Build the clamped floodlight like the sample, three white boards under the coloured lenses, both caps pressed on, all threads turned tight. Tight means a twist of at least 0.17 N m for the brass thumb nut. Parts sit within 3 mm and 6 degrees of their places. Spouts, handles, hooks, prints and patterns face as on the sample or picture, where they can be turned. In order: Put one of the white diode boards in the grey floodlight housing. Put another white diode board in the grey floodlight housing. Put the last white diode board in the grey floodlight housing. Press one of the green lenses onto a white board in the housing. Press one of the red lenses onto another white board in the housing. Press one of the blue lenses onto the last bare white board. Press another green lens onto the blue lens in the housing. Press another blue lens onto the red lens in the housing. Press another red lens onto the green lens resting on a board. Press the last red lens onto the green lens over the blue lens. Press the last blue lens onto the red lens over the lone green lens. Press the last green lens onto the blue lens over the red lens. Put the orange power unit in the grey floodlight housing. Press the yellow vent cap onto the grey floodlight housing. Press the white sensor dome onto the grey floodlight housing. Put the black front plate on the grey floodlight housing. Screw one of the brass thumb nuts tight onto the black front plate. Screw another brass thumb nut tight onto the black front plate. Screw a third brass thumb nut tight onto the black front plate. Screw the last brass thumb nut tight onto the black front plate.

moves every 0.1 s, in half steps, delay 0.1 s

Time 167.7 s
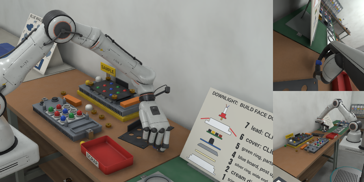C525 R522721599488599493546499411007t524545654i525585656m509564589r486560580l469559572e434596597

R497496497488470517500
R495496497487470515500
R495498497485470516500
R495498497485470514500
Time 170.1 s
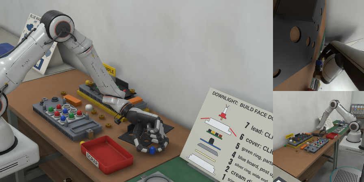C525 R520721593513553416599499515007t524545654i525585656m509564589r486560580l469559572e431599607

hold
hold
hold
R498500500
R498506500
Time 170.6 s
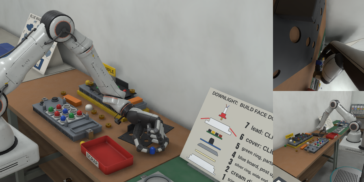C525 R520721593513553416599499515007t524545654i525585656m509564589r486560580l469559572e431599607

R496510501498500500500
R498508500
R498506500
hold
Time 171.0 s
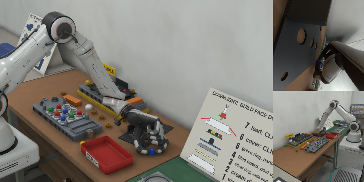C525 R520723594513552415599500515007t524545654i525585656m509564589r486560580l469559572e432600608

hold
R500498498
hold
hold
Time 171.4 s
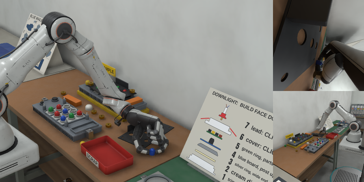C525 R520723594513552416599500515007t524545654i525585656m509564589r486560580l469559572e432600608

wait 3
Rt500504499i501496498
Rt500501500i500499500
Rt500499500i500501500
Rt500498500i500501500
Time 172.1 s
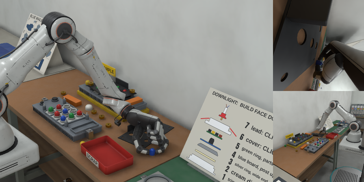C525 R520723594513552416599500515008t524545654i525586657m509564589r486560580l469559572e432600608

Rt500498500i500502500
Rt500497500i500503500
Rt500493500i499509500m500499505r500499502l501498503
Rm500498510r500496505l500499505
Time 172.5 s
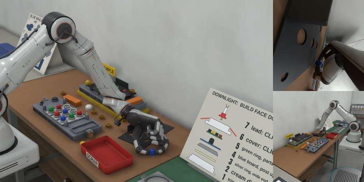C525 R520723594513552416599500515013t524542654i525589657m509564589r486560580l469559572e432600608

Rt500496500m500498512r500498508l501496506
Rm500499510l501498507
Rm500500507r500500504l500500504
Rr500500503l500501504
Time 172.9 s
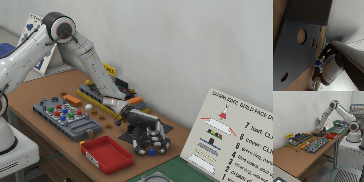C525 R520723594513552416599500515020t524536654i524596657m509561602r486558588l470555580e432600608

R498496500r500500503l500500503
R496490507m500500501r500500503
R496482515r500500503
R495476524l501500501
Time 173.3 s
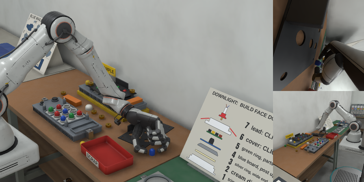C525 R520722595513552416599500515021t524536654i524596657m509562605r486557592l469556584e431600608

R496472528r500500502
R495474524
R496478517
R496490509
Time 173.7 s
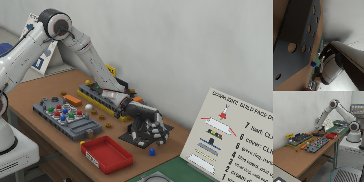C525 R519717600513552416599500515020t524537654i524596657m509562605r486557594l470556584e428598609

R499496502
hold
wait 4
R500500498
hold
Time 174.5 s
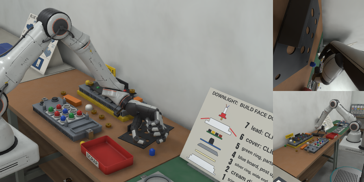C525 R519716601513552416599500515020t524537654i524596657m509562605r486557594l470556584e428597610

R500498498
hold
hold
R498492499
R498482499
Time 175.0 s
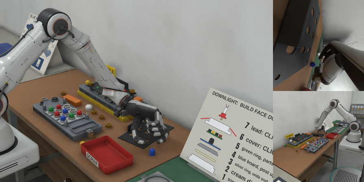C525 R519716601513552416599500515020t524537654i524596657m509562605r486557594l470556584e428597610

R500472498504504501500
R501470498511506502500
R501474496519510502500
R501480496525514502500
